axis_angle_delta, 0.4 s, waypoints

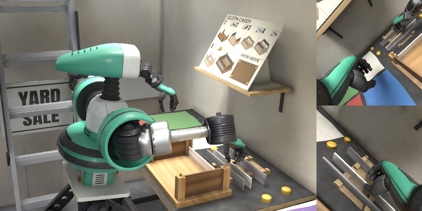R 608 23 874, 7 5 -100, 97 21 8, 16, tips 15 31 124, 21 63 125, 4 62 125, -13 63 122, -28 65 109. L 428 327 1028, 0 0 -100, -98 18 0, 30, tips 15 -25 125, 21 -70 126, 4 -70 125, -13 -69 121, -28 -72 109. Base. Camera -305 -1227 1660, 38 86 -34, 92 -40 2

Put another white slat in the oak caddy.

right position: 0.1 0.0 -2.5; rotation: -0.89 -0.44 -0.14 0.5; thumb: 0.0 0.0 0.0; index: 0.0 0.0 0.0; middle: 0.0 -0.1 0.0; ring: 0.0 0.0 0.0
left gripper: 3.0; thumb: 0.0 0.0 0.0; index: 0.0 0.0 0.0; middle: 0.0 0.0 0.0; ring: 0.0 0.0 0.0; little: 0.0 0.1 0.0
base: 0.0 0.0 0.0
